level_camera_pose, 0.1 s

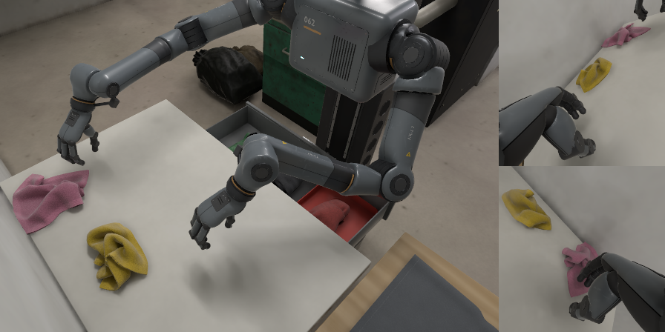R -480 758 736, 0 100 1, -53 1 -84, 41, tips 17 18 124, 26 75 125, 6 76 124, -15 76 121. L -82 729 460, -1 100 0, 89 1 45, 50, tips 17 -14 123, 27 -80 125, 6 -80 124, -16 -80 121. Base. Camera 953, 0 74 67, 100 0 0
R380689434500600501447501416041t500500500i500500500m500500500r500500500 L479682365499600500589501545050t500500500i500500500m500500500r500500500 B500500500

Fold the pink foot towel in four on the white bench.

R380690434500600500446500416041
